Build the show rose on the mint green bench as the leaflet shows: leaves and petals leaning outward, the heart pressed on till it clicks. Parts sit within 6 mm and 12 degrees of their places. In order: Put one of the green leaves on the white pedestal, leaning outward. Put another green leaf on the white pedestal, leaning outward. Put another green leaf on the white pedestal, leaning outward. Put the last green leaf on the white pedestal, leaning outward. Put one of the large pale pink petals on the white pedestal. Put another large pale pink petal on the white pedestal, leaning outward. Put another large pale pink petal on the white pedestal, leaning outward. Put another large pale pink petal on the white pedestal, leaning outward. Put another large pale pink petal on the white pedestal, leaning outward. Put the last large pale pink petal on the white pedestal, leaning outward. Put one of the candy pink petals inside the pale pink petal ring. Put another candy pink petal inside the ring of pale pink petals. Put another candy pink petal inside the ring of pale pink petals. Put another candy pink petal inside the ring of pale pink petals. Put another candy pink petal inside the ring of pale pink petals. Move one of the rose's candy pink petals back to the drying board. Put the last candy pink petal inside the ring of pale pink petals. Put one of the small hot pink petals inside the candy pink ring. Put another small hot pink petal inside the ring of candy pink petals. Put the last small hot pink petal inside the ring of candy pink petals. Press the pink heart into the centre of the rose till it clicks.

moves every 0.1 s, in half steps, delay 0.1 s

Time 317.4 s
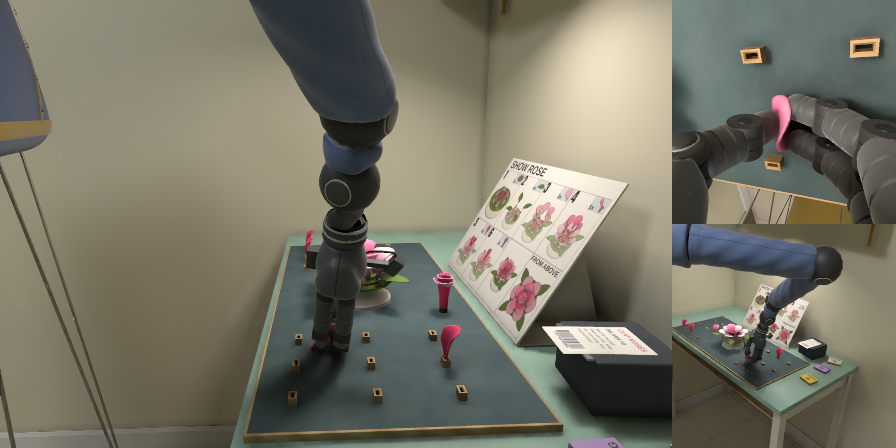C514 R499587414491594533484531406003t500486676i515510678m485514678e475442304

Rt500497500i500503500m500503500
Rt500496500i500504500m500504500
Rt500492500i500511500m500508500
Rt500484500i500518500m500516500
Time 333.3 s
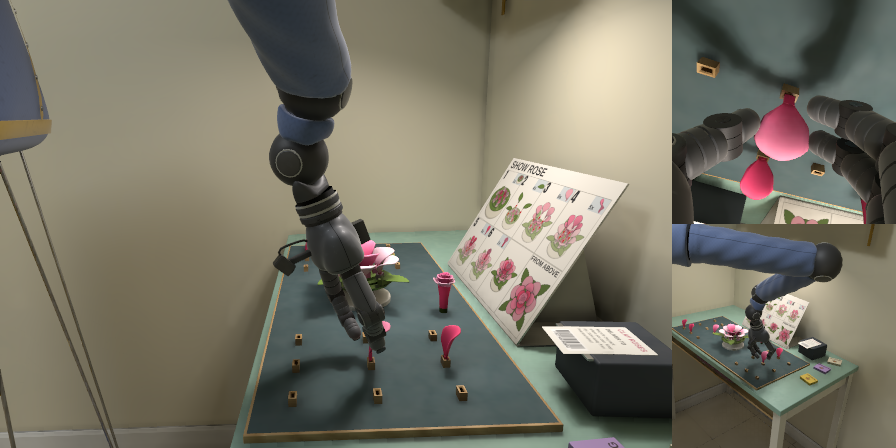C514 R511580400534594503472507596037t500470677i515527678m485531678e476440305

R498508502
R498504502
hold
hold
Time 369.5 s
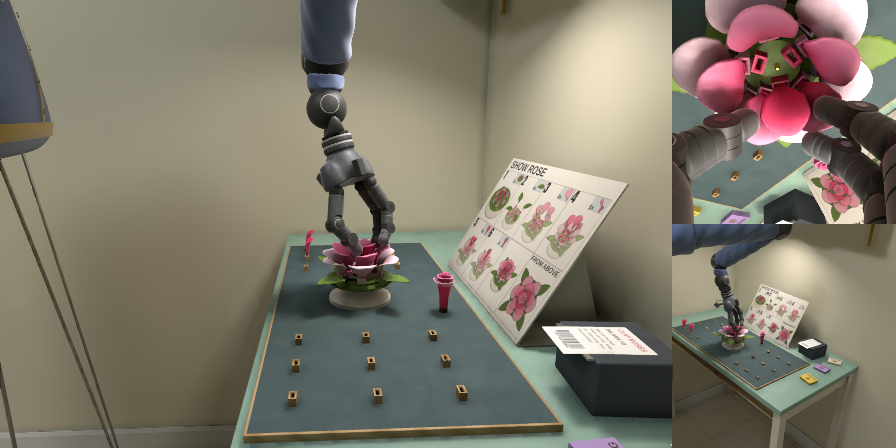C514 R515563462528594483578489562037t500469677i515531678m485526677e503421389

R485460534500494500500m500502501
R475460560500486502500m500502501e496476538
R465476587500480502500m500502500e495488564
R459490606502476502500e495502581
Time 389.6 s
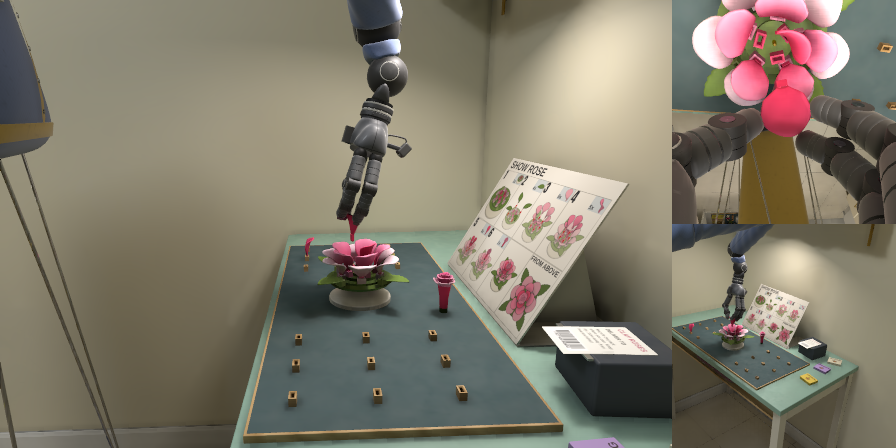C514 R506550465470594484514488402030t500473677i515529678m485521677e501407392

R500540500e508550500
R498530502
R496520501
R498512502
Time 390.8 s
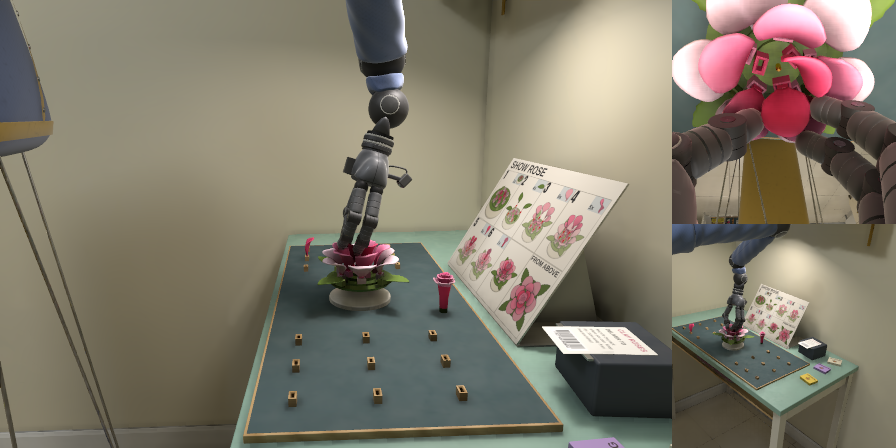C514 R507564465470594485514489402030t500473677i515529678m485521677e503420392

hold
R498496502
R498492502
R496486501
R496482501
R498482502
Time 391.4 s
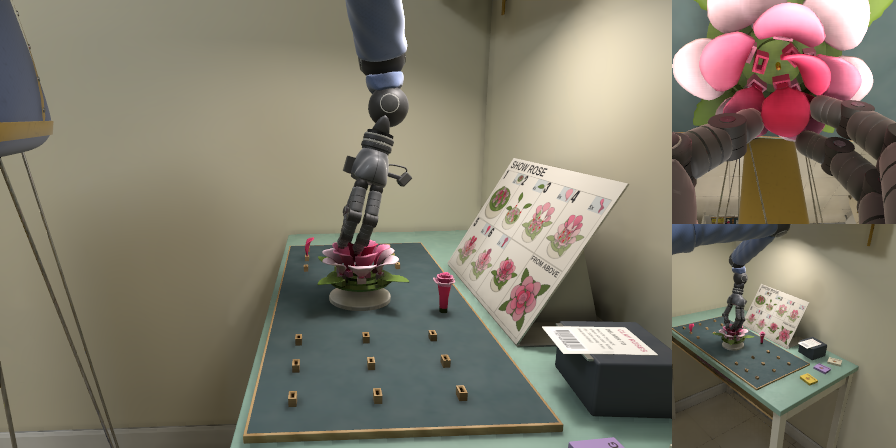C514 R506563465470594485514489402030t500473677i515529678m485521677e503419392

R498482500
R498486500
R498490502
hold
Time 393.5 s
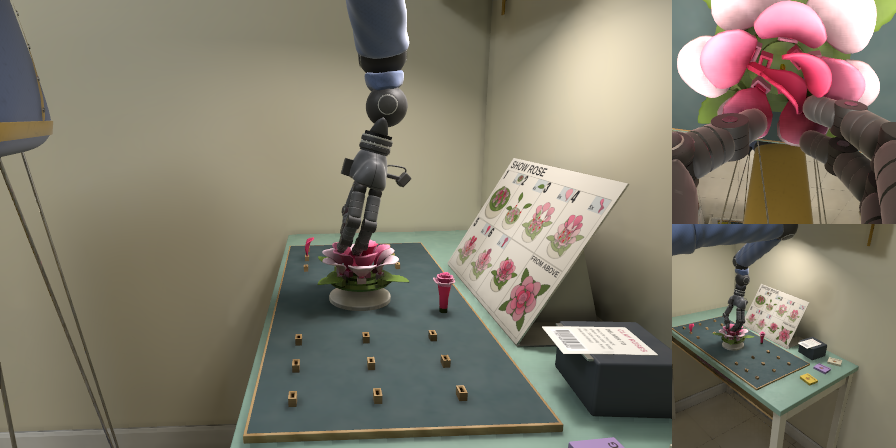C514 R506564464472596495515499401027t500475677i515524678m485524678e503420382

R498494502
R498488502
R498482502500498498500
R498476502499494494500
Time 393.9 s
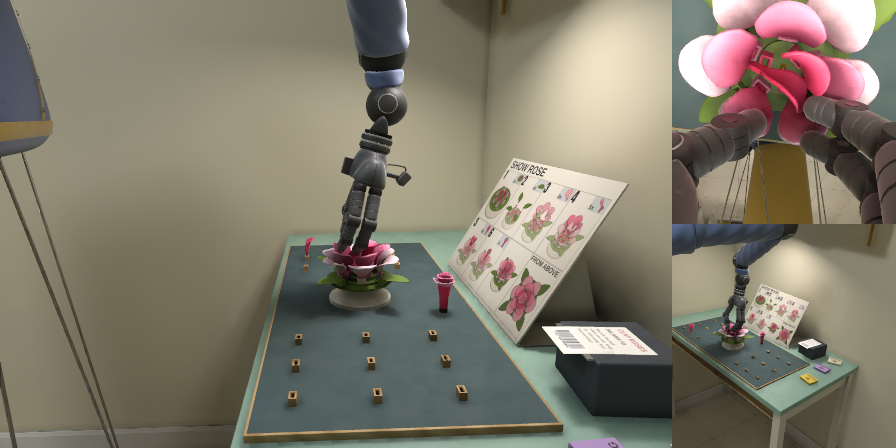C514 R506564464472596495515499401027t500475677i515524678m485524678e503420381

R498470502499488487500
R496476501498490489500
hold
R498496502500498500500
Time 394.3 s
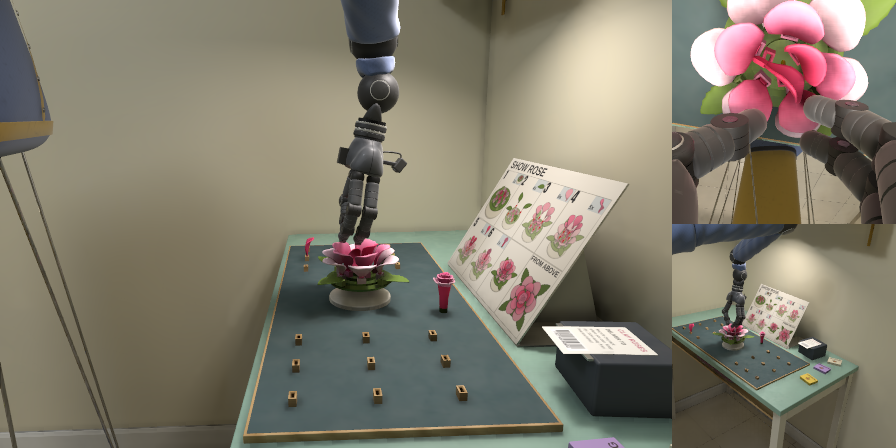C514 R506559464479597493520498402027t500475677i515524678m485524678e502415382

hold
Rt500502500i500499500m500499500
R496494501500492492500t500510500i500490500m500491500
R494486499498482481500t500502499i500499500m500499500
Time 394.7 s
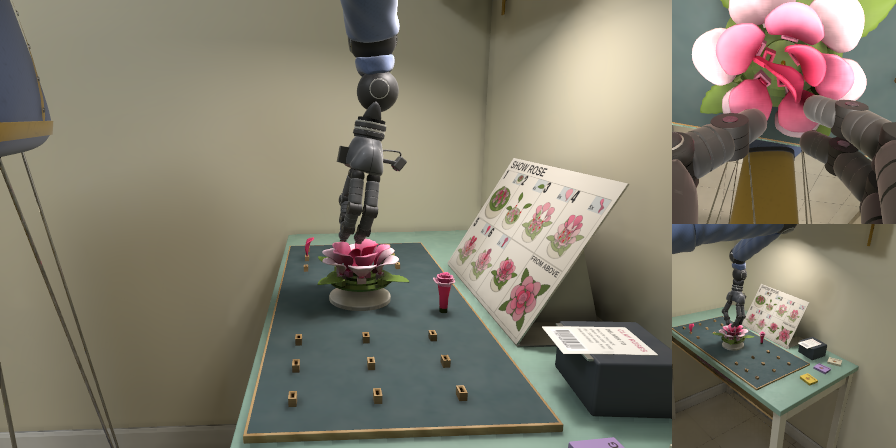C514 R507559464479597493521498402027t500475677i515524678m485524678e502414382

R494486499499476475500t500501500i500499500m500500501
R495490497500476473500t500505500i500495500m500496500
R495496495501474474500t500504500i500495500m500495500
R495500497501474474500t500505500i500495500m500494500e499494494
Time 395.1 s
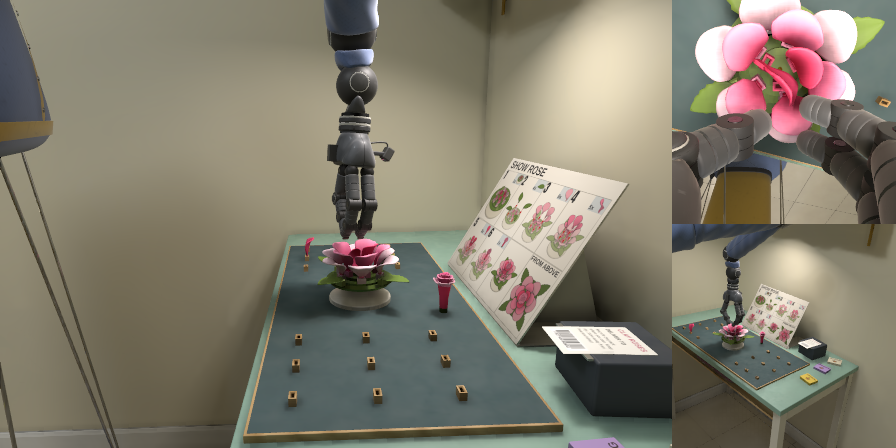C514 R506557464496599491535493407019t500480677i515520678m485521678e501409384

R495502495503476474500t500503500i500496500m500495500e502516482
R495502493504476472500t500503499i500498499m500498499e503524476
R495502493506476473500t500501500i500499500m500499500e503526468
R493504494508476473500t500502500i500499500m500498500e503538456
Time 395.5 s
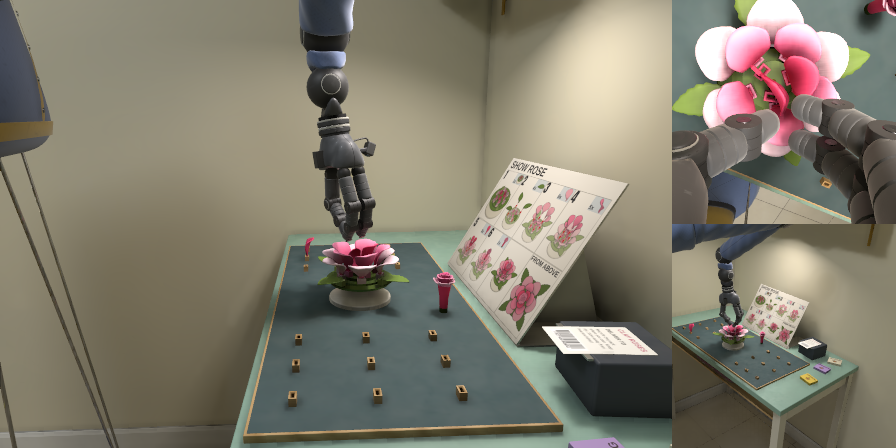C514 R507557462517598494550486415007t500485676i515515678m485514678e501409381

R493506492510476473500t500504499i500497499m500496499e502542453
R496506491510476473500t500499500i500500501m500499500e499532455
R495508495511476476500t500498500i500499500e497542438
R497510495513476476500e494564415
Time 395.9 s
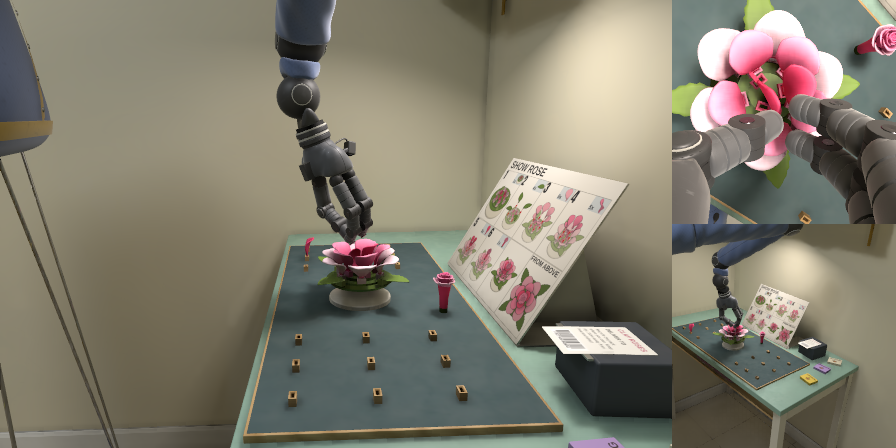C514 R507559461535593505562481424002t500488676i515513677m485512677e502416372

R498512498512482480500e494566423
R500514502509490486500
R499512506504494493500
R499506506
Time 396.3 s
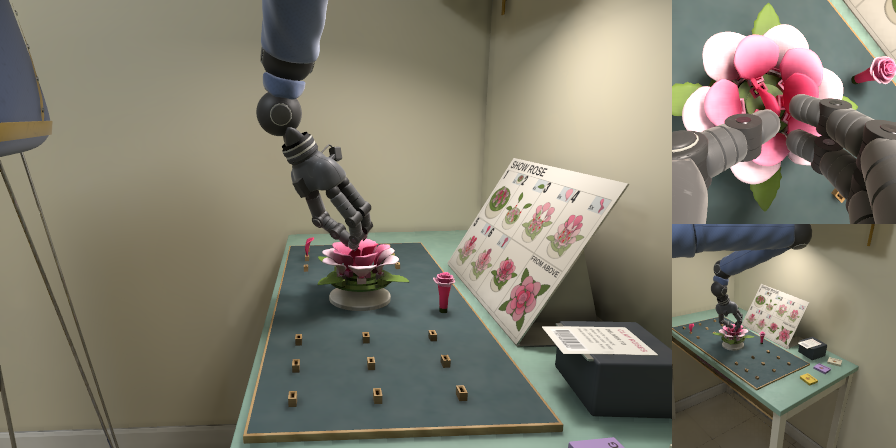C514 R507561461546587517568477431006t500485676i515513678m485513678e501426361

hold
R496498501
hold
hold
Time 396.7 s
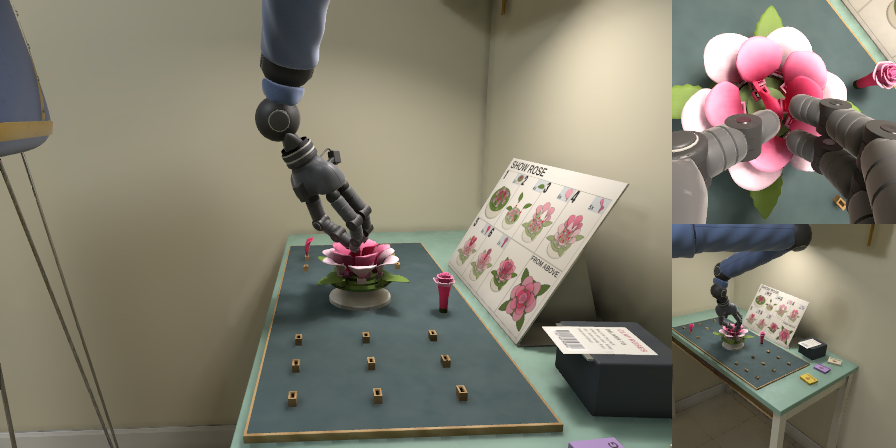C514 R507562461547586518569476431006t500485676i515513678m485513678e501427360

R496500507493490503500
R498502512489482506500
R498502512491486504500
R498504508
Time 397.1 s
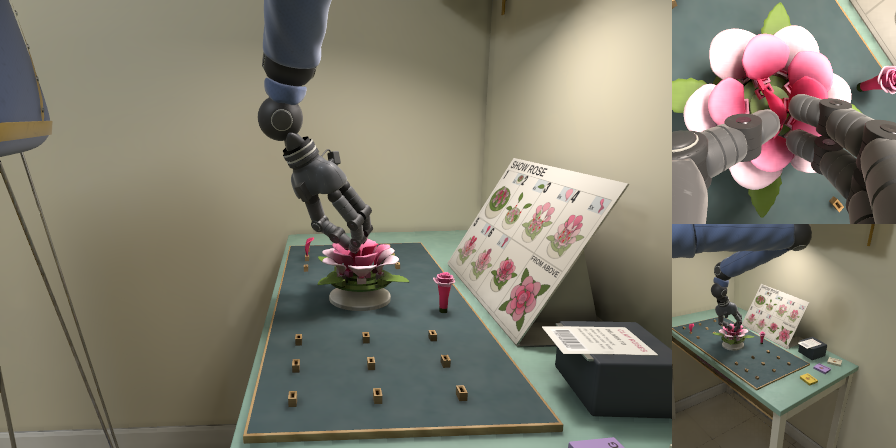C514 R507563462544588517574475437006t500485676i515513678m485513678e501427361

R499504504
R500504502
R498504502
R497502503
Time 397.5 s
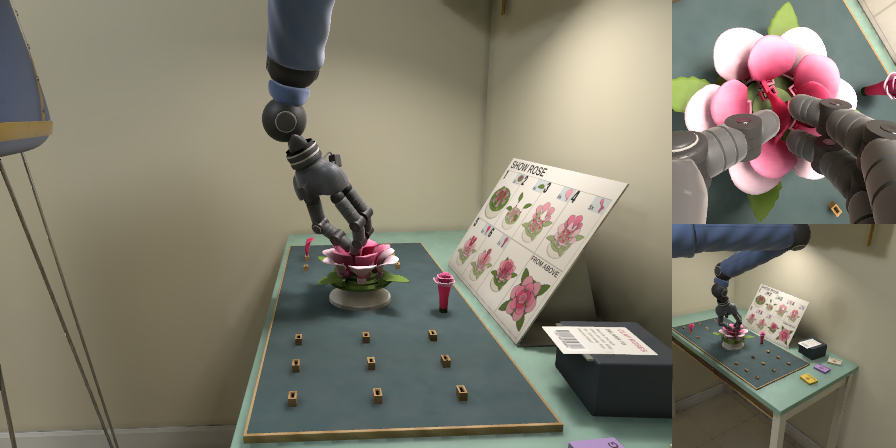C514 R507564463543588517575475439006t500485676i515513678m485513678e501427362

hold
hold
hold
R498500502
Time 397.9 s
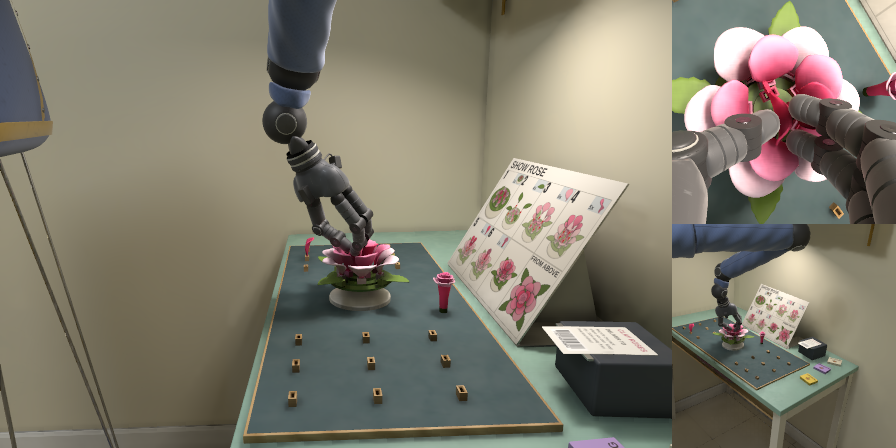C514 R507565463543588517575475439006t500485676i515513678m485513678e501428363

R498502502
R497502503
R499502504
R499502504
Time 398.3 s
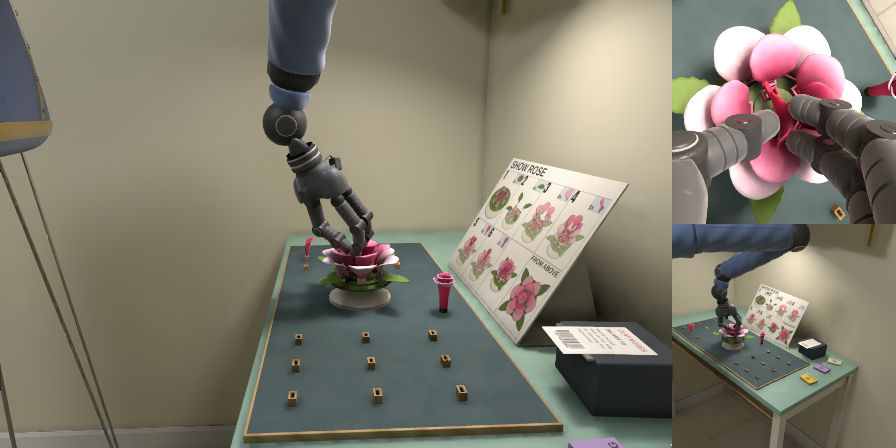C514 R508566464543588517575475439006t500485676i515513678m485513678e501428363

hold
R497500503
hold
hold
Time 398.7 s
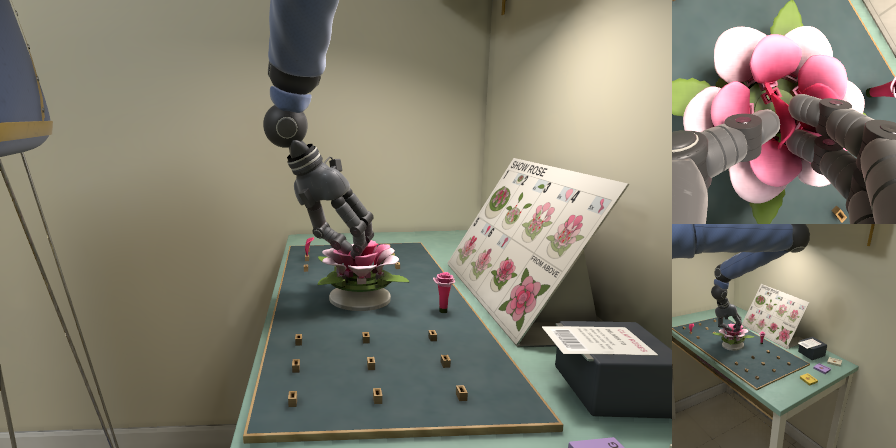C514 R508567464543588517575475439006t500485676i515513678m485513678e501429363

hold
hold
hold
R498498502t500507498m500496499
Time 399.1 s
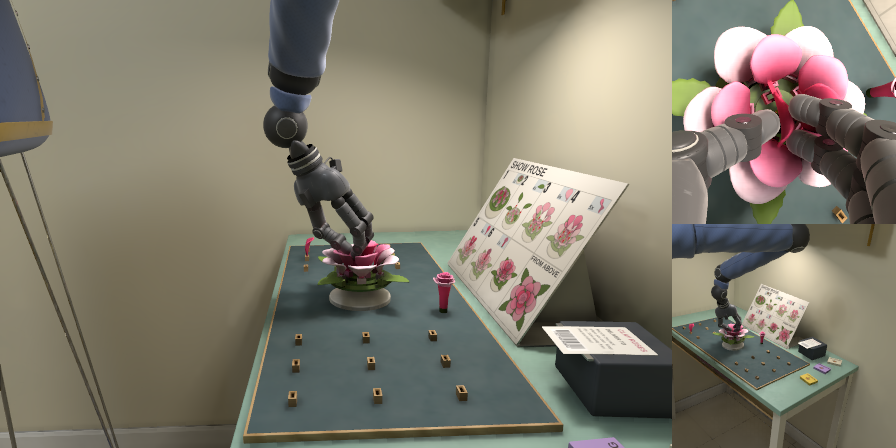C514 R508567464543588517575475439006t500485676i515513678m485513678e501429363

hold
Rt500506498
Rt500506497m500497499
Rt500506497m500497499
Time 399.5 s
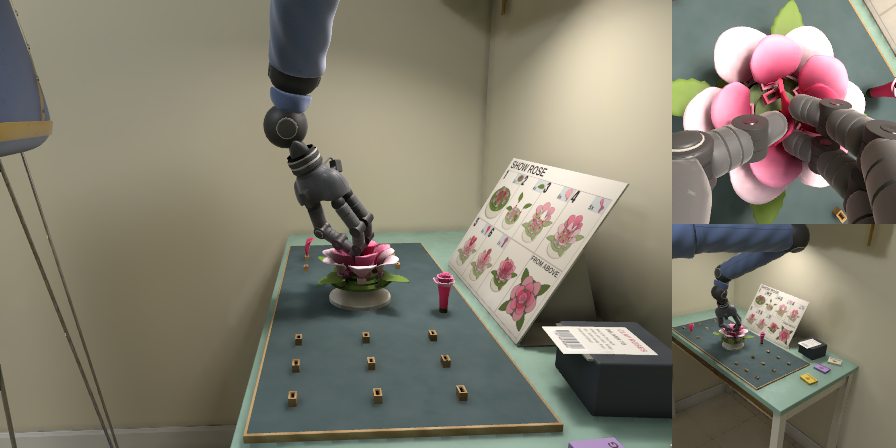C514 R508567464543588517575475439000t500491675i515513678m485510677e501429363

Rt500506498m500496499
hold
hold
Rt500505498m500495498
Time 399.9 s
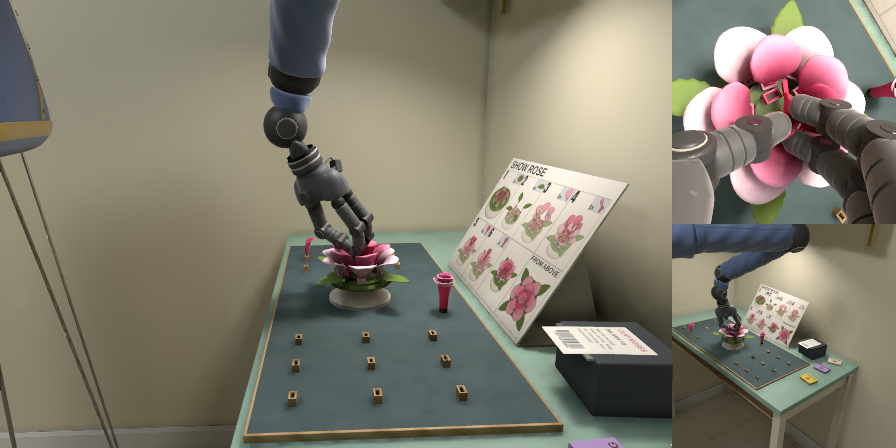C514 R508567464543588517575475439000t500494674i515513678m485510678e501429363

hold
hold
R498494502
R498492502
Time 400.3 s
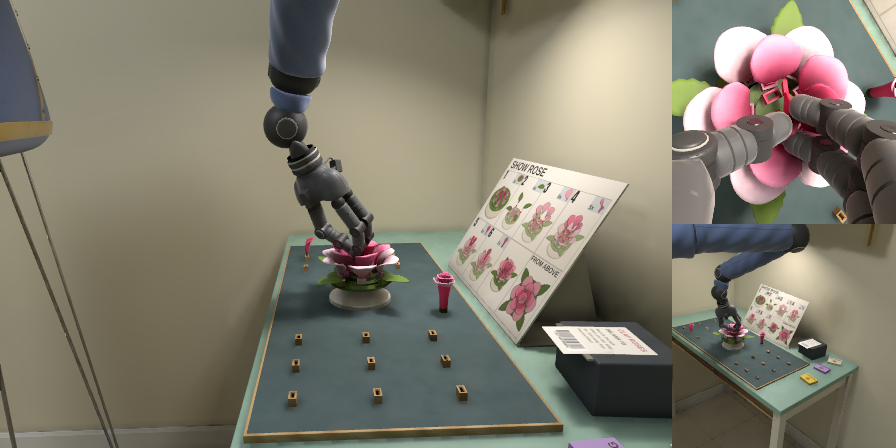C514 R508567464543588517575475439000t500495674i515513678m485510678e501429363

R498490502
R498490502
R498486502
R498484502
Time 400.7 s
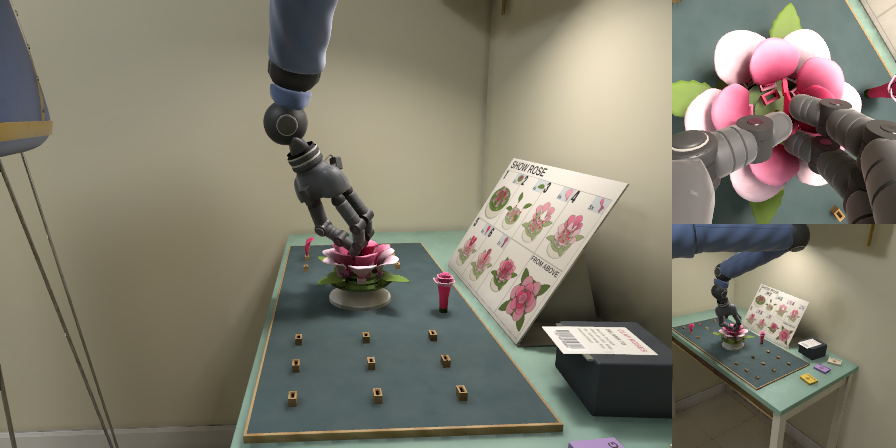C514 R508565464543588517575475439000t500495674i515513678m485510678e501428363

R496482501
R496482501
R498484502
R498486502
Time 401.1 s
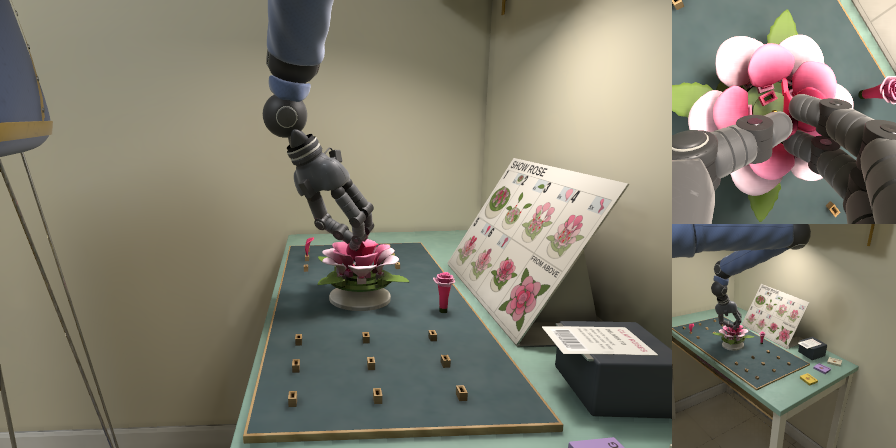C514 R508562464544588517575475439000t500495674i515513678m485510678e501426363

R498490502
R498494502
hold
hold
R498494502
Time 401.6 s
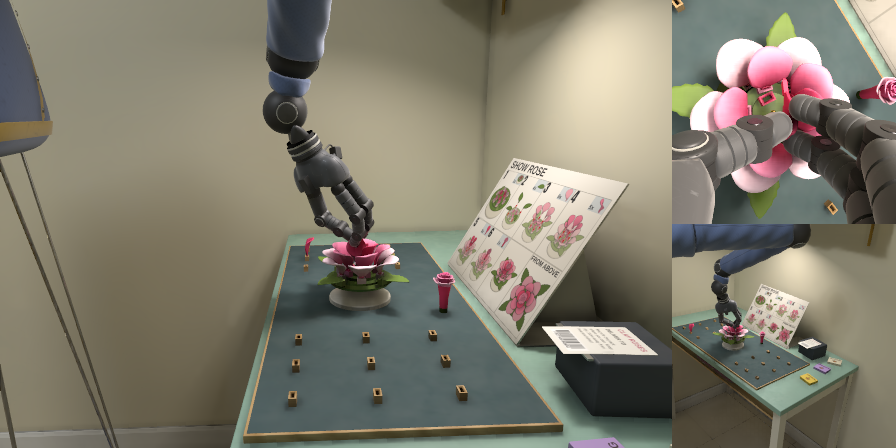C514 R508561464543588517575475439000t500495674i515513678m485510678e501425362

R498490502
R498482500
R498476500
R498470502e497476495
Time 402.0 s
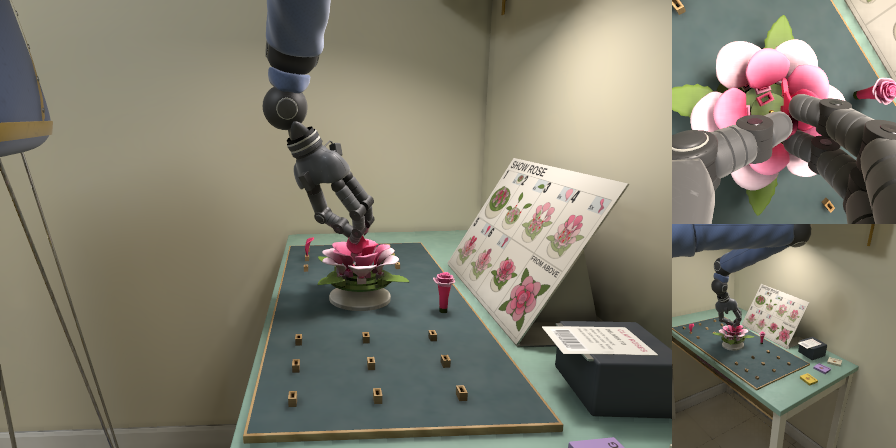C514 R508558464544588517575475439000t500495674i515513678m485510678e501424362

R494468501e497476495
R490458488498506498500
R488456471497514495500
R481470453495524493500
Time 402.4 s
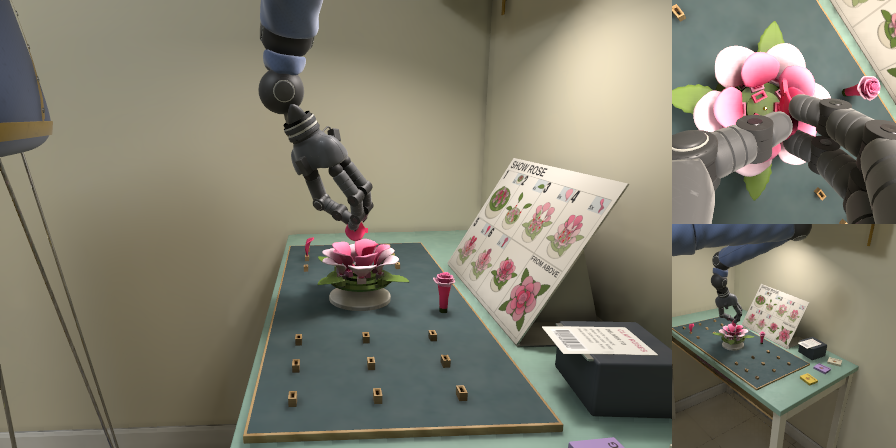C514 R507551462545588516573474437000t500495674i515513678m485510678e500418362

R474488437496534491500
R472500429494536491500e506488548
R475500427492536490500e506484567
R474498429490536490500e503462591
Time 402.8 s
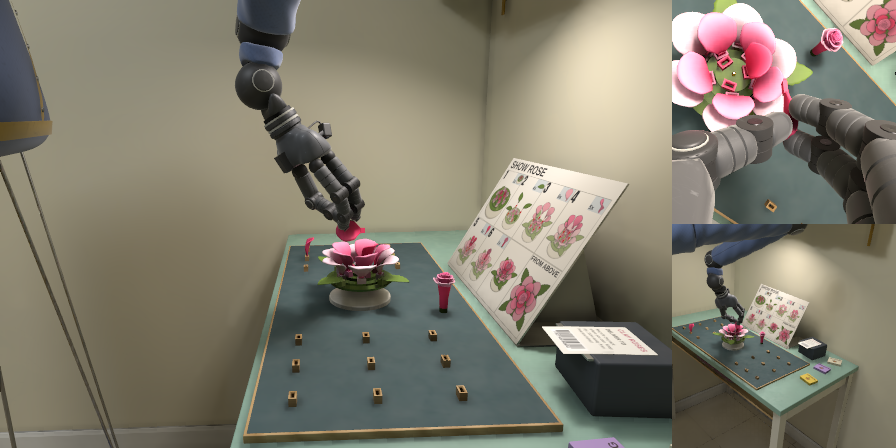C514 R503549447552585502555468423000t500495674i515513678m485510678e501413367

R474498429490538490500e498440616
R477496428490538490500e491442619
R477496428488538491500e489452610
R475498425487538493500e487466598
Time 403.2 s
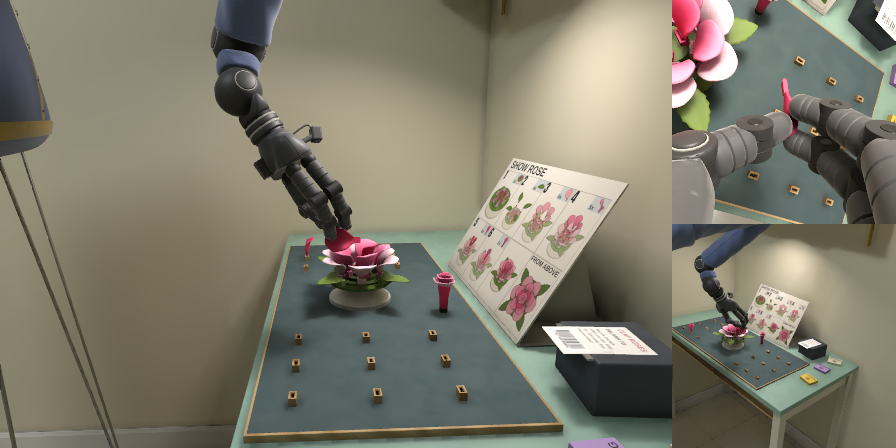C514 R498549431556581484531461413000t500495674i515513678m485510678e500403388

R477500426487538493500e486472593
R478512430487538493500e488492587
R481526443487536495500e498532559
R487554466487530495500e512578539
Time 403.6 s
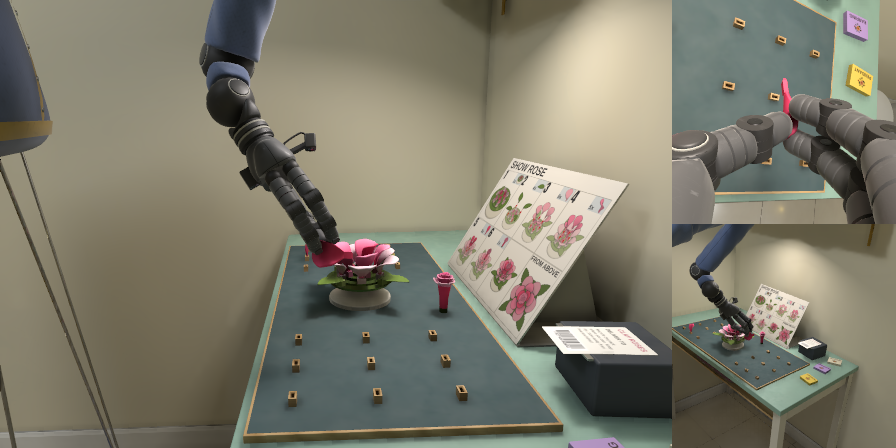C514 R493551415553577463506454412000t500495674i515513678m485510678e497397408

R494578489488524498500e515606534
R498590502488522498500e513612535
R499588504489520496500e507612534
R497584503491516496500e503608525
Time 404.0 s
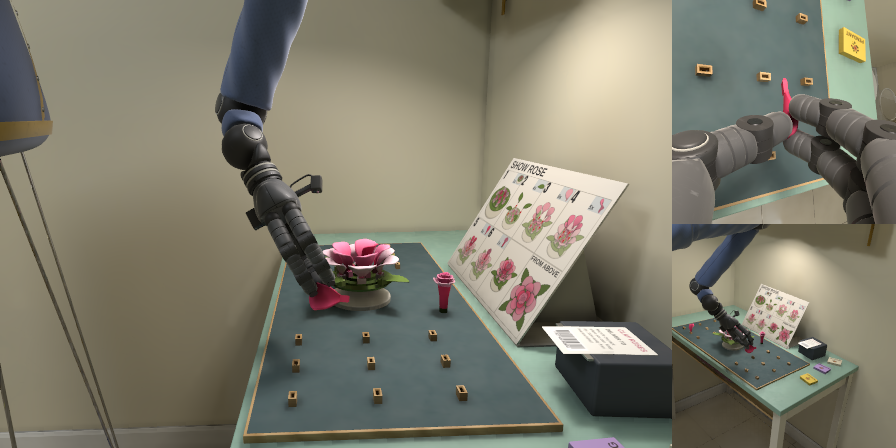C514 R493568412546572448489446416000t500495674i515513678m485510678e500416416

R497578503494512499500e501590513
R498556502e502560500
R498536502500502500500e501540494
R498518502
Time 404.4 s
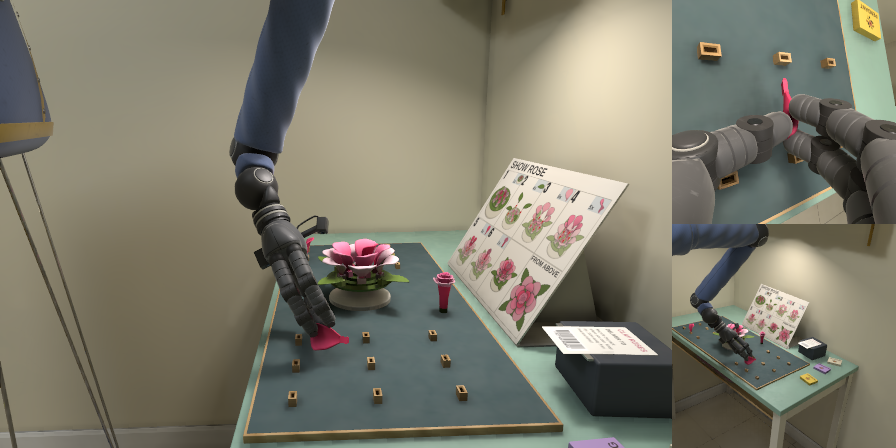C514 R493582412542569441482443420000t500495674i515513678m485510678e500434420

R498508502
hold
R498498502
hold
hold
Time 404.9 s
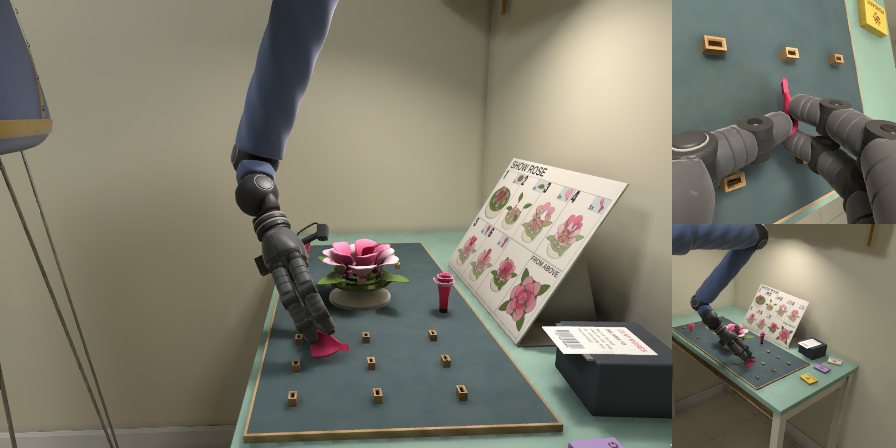C514 R493585412542569441482443420000t500495674i515513678m485510678e500438420

hold
hold
hold
R498496500
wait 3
R498500502
R498504502
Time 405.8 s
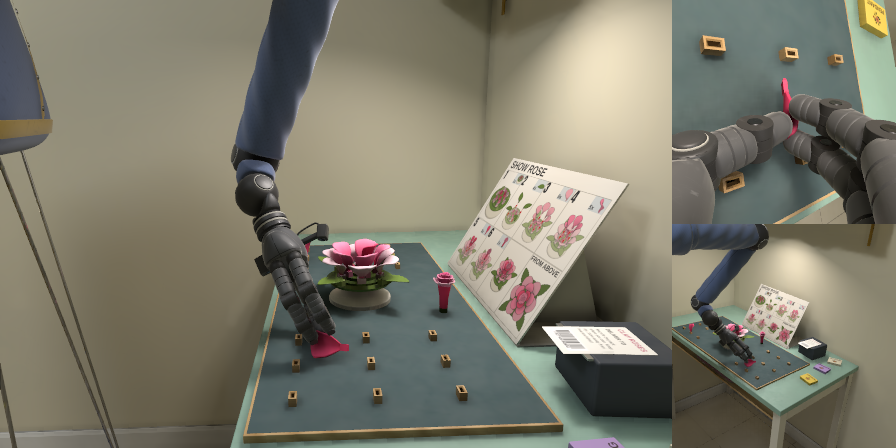C514 R493585412542570442482443420000t500495674i515513678m485510678e500437420

R498504502
R498502502
R498500502
hold
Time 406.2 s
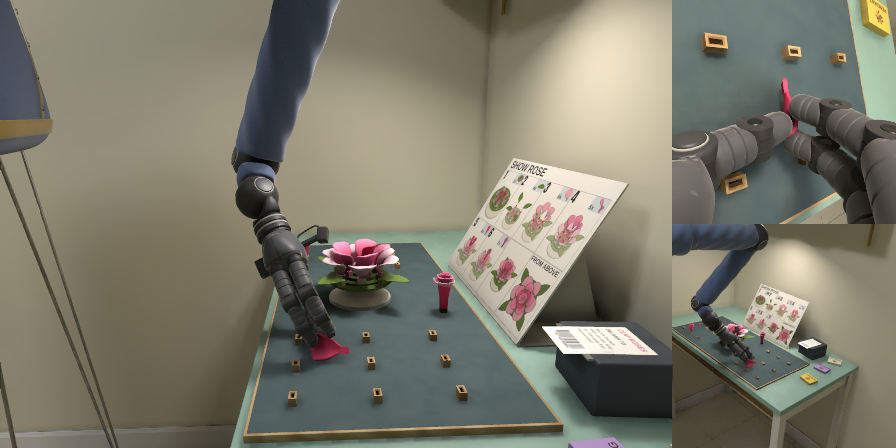C514 R493586412542569442482443420000t500495674i515513678m485510678e500439420

hold
Rt500501499m500498499
Rt500501500m500499500
Rt500499500i500501500m500501500
Rt500498500i500503500m500502500
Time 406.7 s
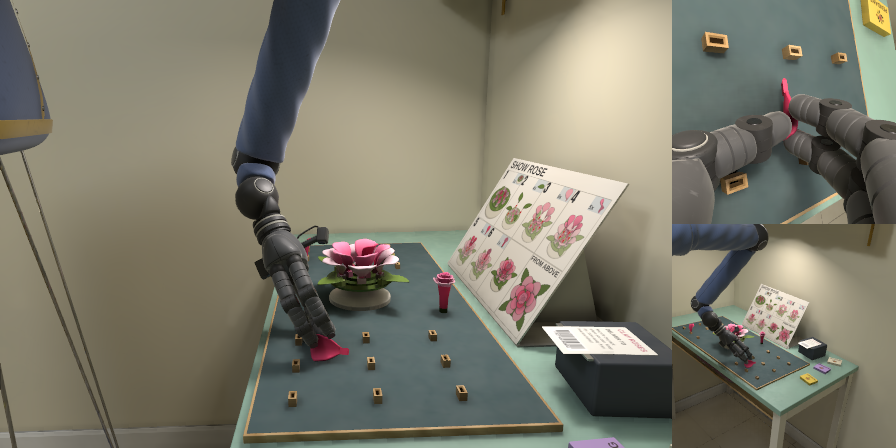C514 R493586412542569442482443420000t500494674i515513678m485511678e500439420

Rt500497500i500504500m500503500
Rt500496500i500505500m500504500
Rt500492501i500503500m500505500
Rt500492502i500501500
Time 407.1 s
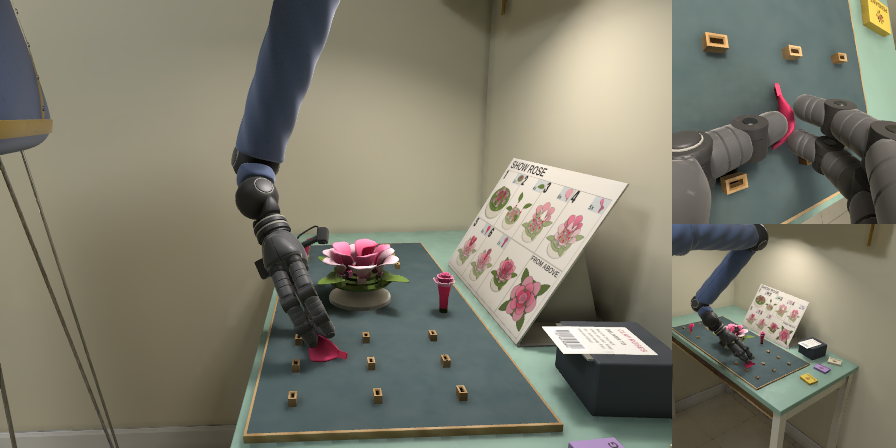C514 R493586412542569442482443420003t500490674i515517678m485515678e500439420

Rt500493502m500502500
hold
Rt500497501
hold
